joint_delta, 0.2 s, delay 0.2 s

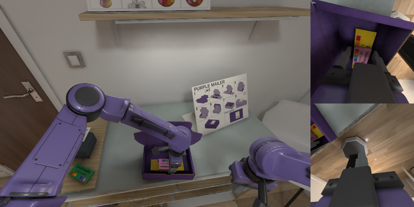R joints 145 62 39 140 -49 -87 90, 338 -211 972, 0 0 -100, 0 -100 0, 0. L joints 109 11 56 101 -54 -74 24, 419 16 853, -2 9 -100, -97 -23 0, 65. Torso joints 742. Base. Head 14 41. Camera 132 21 1467, 74 19 -65, 24 -97 0

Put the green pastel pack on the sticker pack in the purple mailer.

R498498500500499502500501 L588569535568581433496500 B500500500
